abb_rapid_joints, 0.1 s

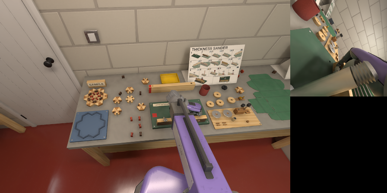R joints -22 72 80 -57 -98 92, 551 15 45, -23 -46 -86, 34 -86 37, 0, tips 15 33 121, 16 64 123, 7 32 74, -8 28 67, -17 30 58. Torso joints 697. Base. Camera 26 197 829, 57 20 -80, 33 -94 0
MoveAbsJ [-21.9,71.8,80.4,-57.2,-98.5,92.1], vmax, fine, tool0;
g_MoveTo 0.0;
Set_thumb [15.4,33.3,121.5];
Set_index [16.1,64.2,122.6];
Set_middle [6.8,31.8,74.2];
Set_ring [-7.9,27.7,67.0];
Set_little [-17.2,30.4,58.2];
Set_torso [697.2];
Set_base [0.0,0.0,0.0];

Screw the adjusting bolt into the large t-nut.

MoveAbsJ [-15.6,77.0,71.8,-41.0,-94.7,79.6], vmax, fine, tool0;
g_MoveTo 1.1;
Set_thumb [15.0,31.8,121.5];
Set_index [15.7,65.5,122.6];
Set_middle [6.8,31.8,74.5];
Set_ring [-7.9,27.8,67.1];
Set_little [-16.8,30.5,58.0];
Set_base [-0.1,0.1,0.0];
